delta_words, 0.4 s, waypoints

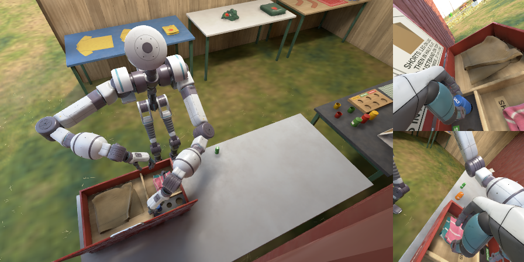R -331 1188 640, 2 99 -12, 93 2 37, 39, tips 21 29 153, 30 88 155, 6 88 154. L -234 1266 414, 0 100 1, 79 -1 61, 25, tips 21 -34 153, 30 -81 155, 6 -78 154. Base. Camera 1369, 0 78 62, 100 0 0

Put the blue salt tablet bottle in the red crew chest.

R right 0 close 1t500500500i500499500m500500500 L down 3 tipaway 0 close 15t500491498i500506499m500503499 B500500501
